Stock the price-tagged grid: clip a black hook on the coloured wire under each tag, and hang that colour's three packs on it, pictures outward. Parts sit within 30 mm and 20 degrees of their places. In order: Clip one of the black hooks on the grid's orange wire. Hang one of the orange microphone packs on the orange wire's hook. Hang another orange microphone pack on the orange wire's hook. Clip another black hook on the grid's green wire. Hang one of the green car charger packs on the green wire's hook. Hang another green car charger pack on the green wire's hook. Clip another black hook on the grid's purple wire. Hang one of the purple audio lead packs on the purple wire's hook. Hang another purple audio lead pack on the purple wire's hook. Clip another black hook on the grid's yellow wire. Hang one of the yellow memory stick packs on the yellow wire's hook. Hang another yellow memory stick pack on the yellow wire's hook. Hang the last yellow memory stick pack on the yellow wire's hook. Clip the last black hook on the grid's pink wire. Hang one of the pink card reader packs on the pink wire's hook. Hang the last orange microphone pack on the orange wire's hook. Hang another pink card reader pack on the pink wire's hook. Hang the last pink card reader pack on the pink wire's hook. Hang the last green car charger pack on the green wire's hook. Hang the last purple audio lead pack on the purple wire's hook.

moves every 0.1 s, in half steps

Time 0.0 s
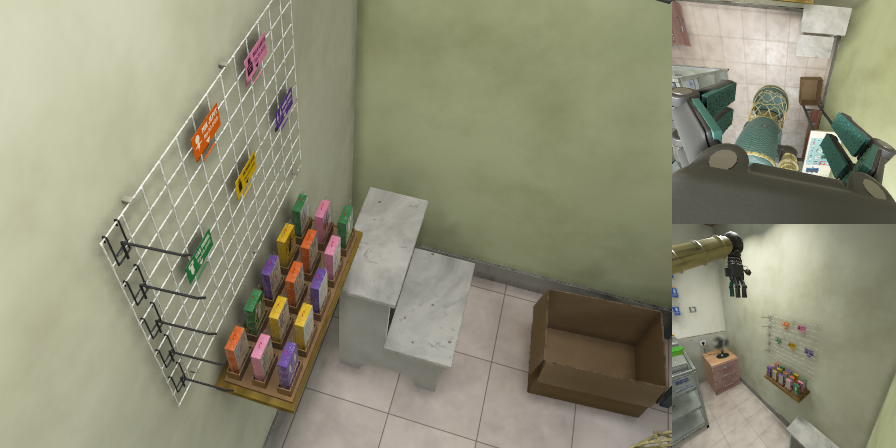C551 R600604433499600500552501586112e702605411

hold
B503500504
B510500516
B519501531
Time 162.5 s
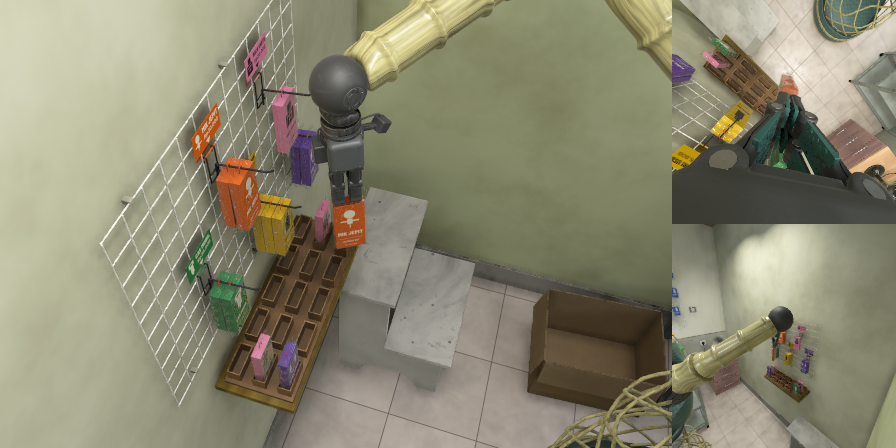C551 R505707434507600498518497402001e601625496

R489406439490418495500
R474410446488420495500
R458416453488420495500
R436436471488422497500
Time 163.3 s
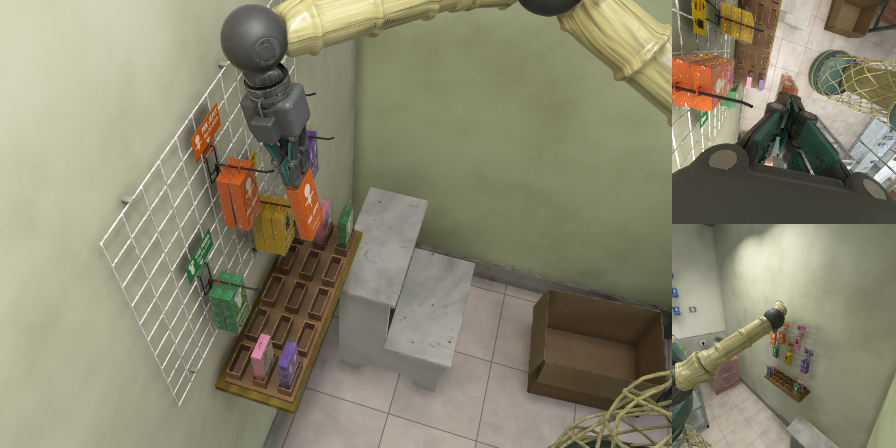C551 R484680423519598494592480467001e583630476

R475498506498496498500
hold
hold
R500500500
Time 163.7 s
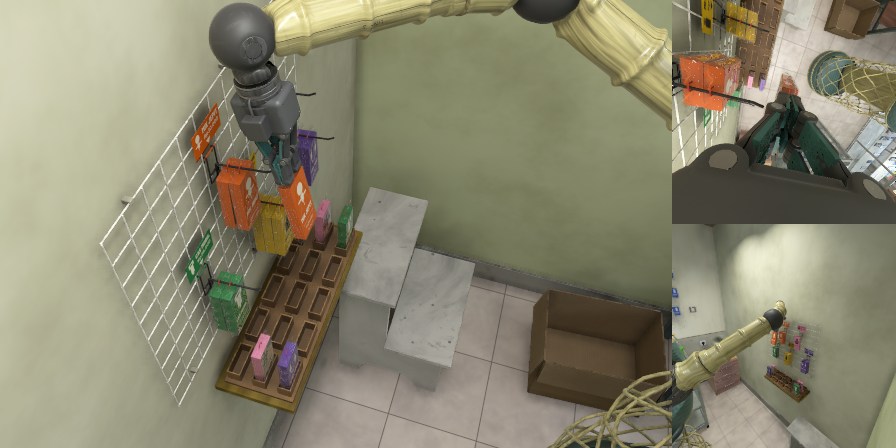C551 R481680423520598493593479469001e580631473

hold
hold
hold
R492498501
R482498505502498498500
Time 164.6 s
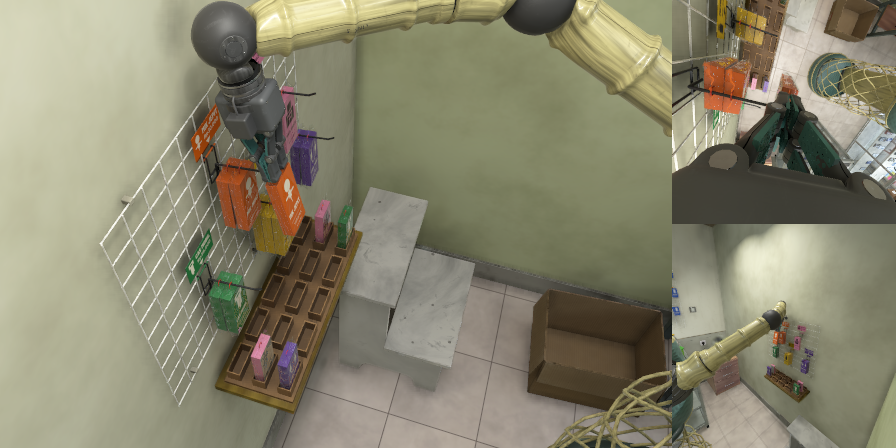C551 R475680425521598494593478470001e576633468

R484504505502500504500
R482510505503500508500
R475508508507500519500
R471506510508500525500
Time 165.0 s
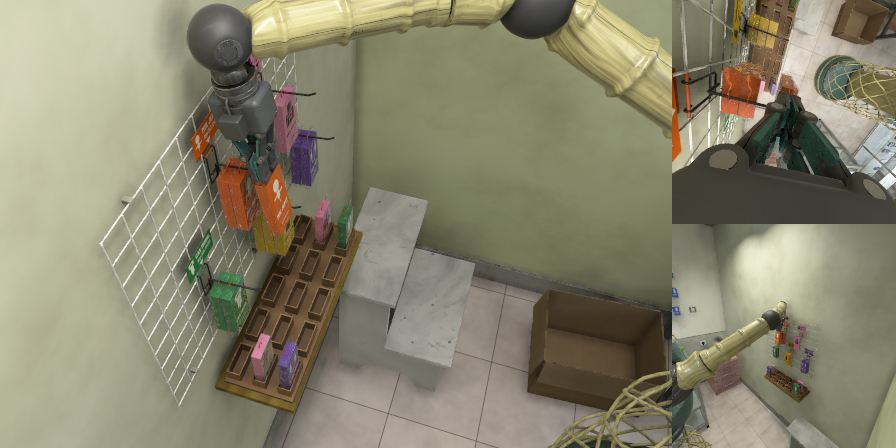C551 R470682427514599497594486469001e576634467

R477502508506500523500
R484502505505500518500
R490500501503500510500
hold
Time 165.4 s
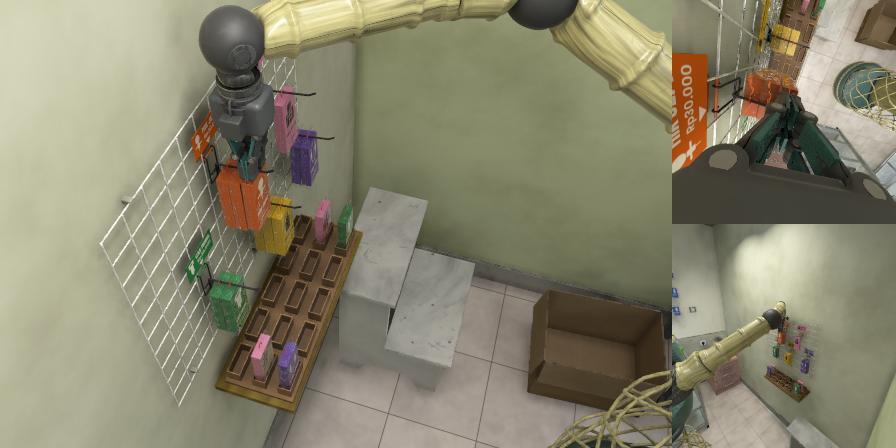C551 R466682428501600501595499469001e578632470

hold
hold
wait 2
R502500500
hold
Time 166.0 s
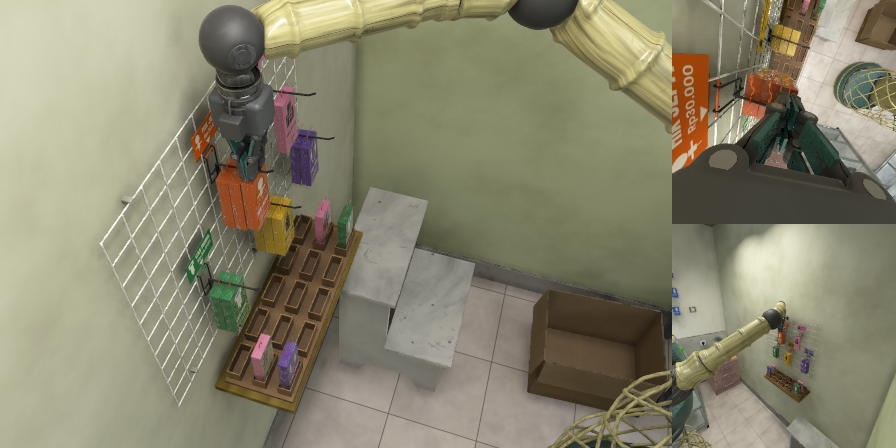C551 R467682428501600501595499469001e578632470

hold
hold
R500500498500500500510
R500500498500500500508
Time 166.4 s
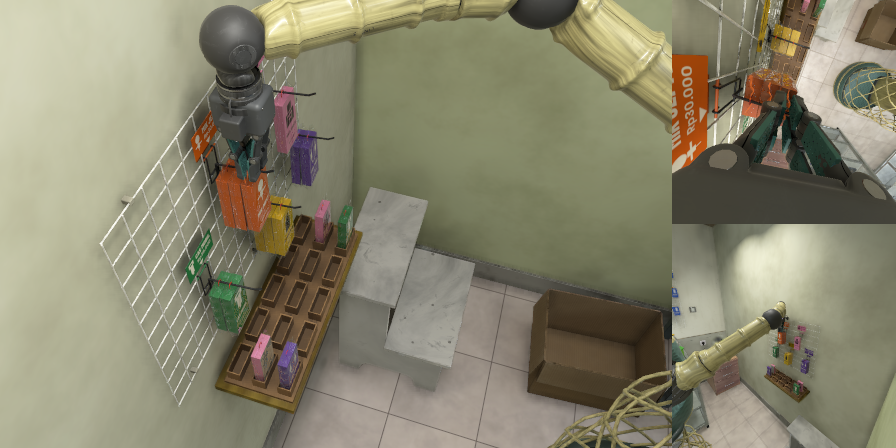C551 R467682428501600501595499469016e578632470

hold
hold
R502494500
R502486500
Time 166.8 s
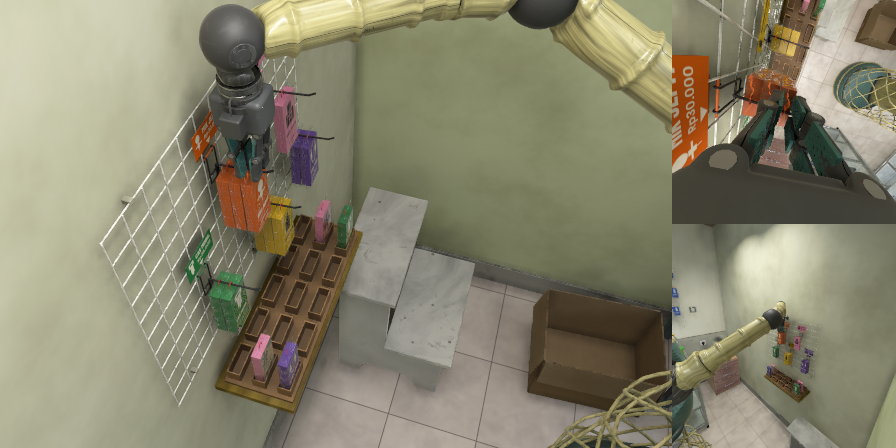C551 R467682429501600501595499469014e578632470

R502480498
R502474496
R515476493
R537486487
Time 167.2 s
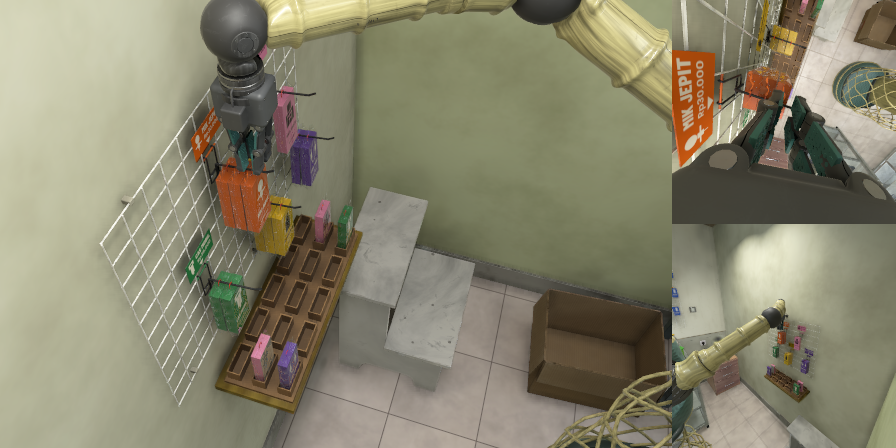C551 R468677428501600501595499469014e579630470

R566498477504500500500
R593506467506500500500
R605514460508500501500
R608524456508500501500e549466538
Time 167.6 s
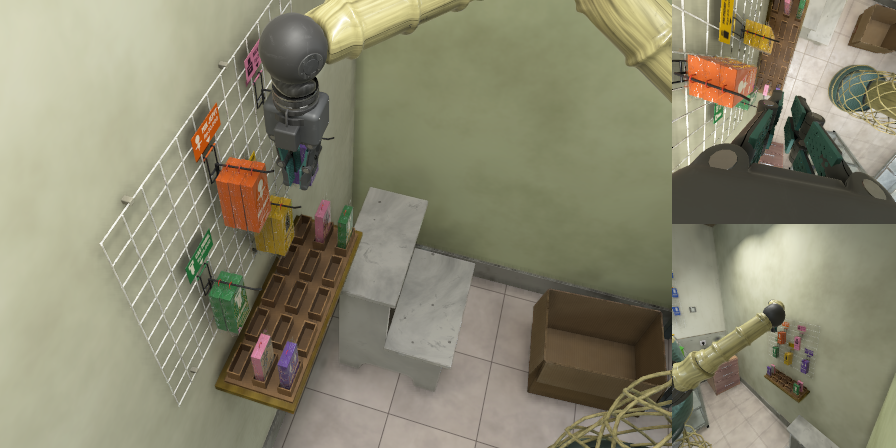C551 R489680420499600506595502469014e589623480

R600540454508500501500
R590558453508502499500
R570578451508502499500
R546596453508500499500
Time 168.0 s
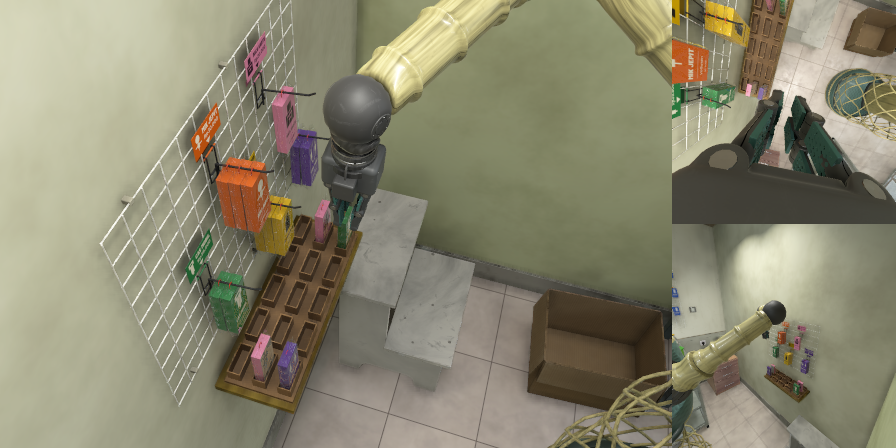C551 R507694410498599513595506469014e595619484

R523608458508500499524
R501612464508500499500
R484614471510500501500
R470612476510502501500
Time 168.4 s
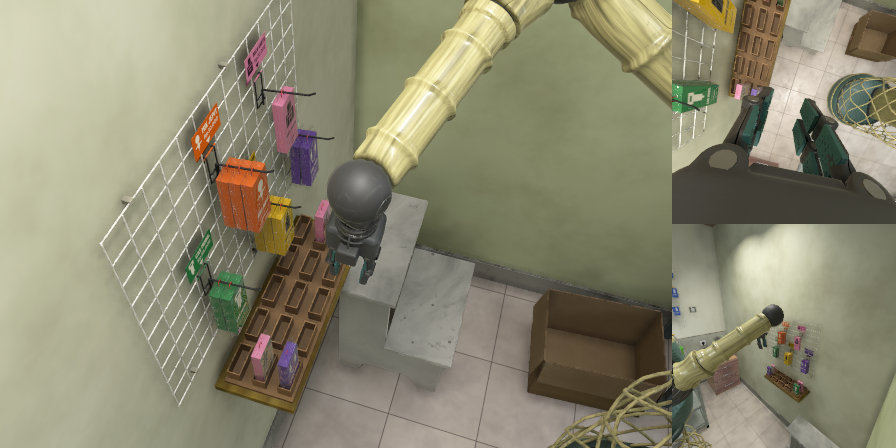C551 R506719403499598520595508469038e586625476

R459610481508502501500
R451608484508500503500
R445604488508500503500
R441600489508500503500
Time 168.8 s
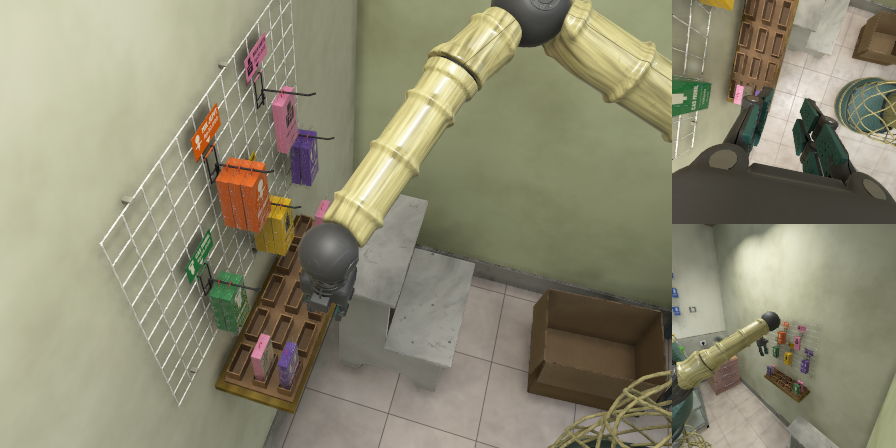C551 R495743400499596527594510469038e573636465

R434596495510500503500
R428596498510502503500
R424590500508502505500
R421586506508500505500
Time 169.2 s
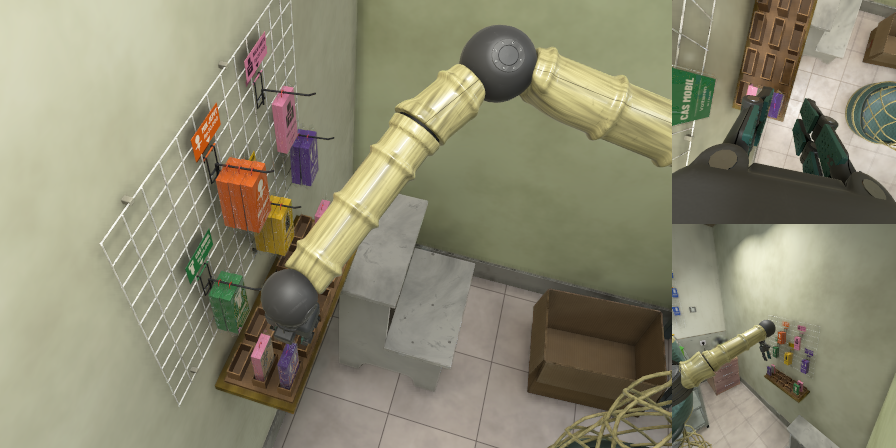C551 R479764400498594533594513468038e562652451

R425572510508500503500
R433556511508500503500
R447538510
R467520509
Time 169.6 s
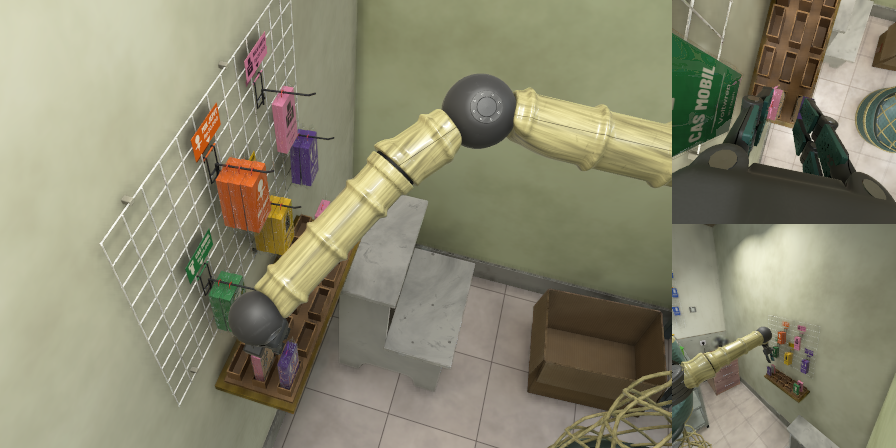C551 R466776402498593537594514468038e556666440

R483506507
R494500504
R498498500502500502500
hold
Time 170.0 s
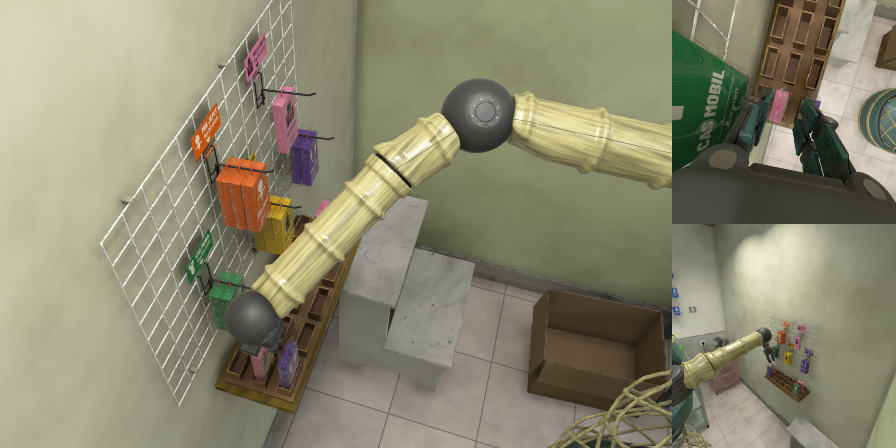C551 R465776402497593538594515469038e556668439

hold
hold
hold
hold
hold
